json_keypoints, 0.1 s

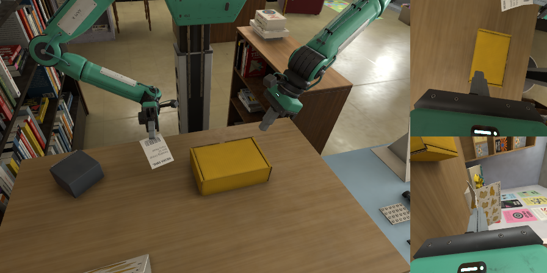R 443 -266 144, 99 -8 -11, 11 -1 99, 0. L 589 61 252, 1 -40 -92, -100 -4 0, 0. Base. Camera 1120 -268 750, -71 20 -67, 25 97 3
{"right": {"points": [324.3, -256.0, 157.6, 442.1, -265.6, 134.4, 444.3, -265.8, 154.4]}, "left": {"points": [587.3, 108.4, 362.6, 578.8, 60.4, 252.5, 598.8, 61.2, 252.4]}, "base": [0.0, 0.0, 0.000]}

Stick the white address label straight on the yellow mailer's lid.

{"right": {"points": [338.3, -198.1, 154.6, 455.3, -213.8, 131.1, 457.6, -214.2, 151.0]}, "left": {"points": [583.3, 95.1, 337.9, 574.8, 48.9, 227.0, 594.8, 49.6, 227.0]}}
